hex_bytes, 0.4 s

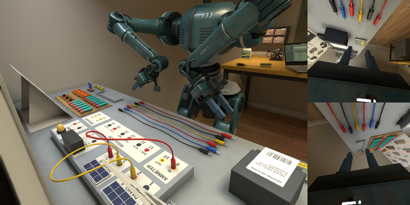R -105 279 885, -58 63 51, -66 -1 -75, 40. L 220 277 533, 48 64 -60, 77 0 63, 40. Base. Camera 397, -3 39 92, 100 7 0

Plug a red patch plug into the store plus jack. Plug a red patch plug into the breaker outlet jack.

800800800800800800A28800800800800800800A287EE733800
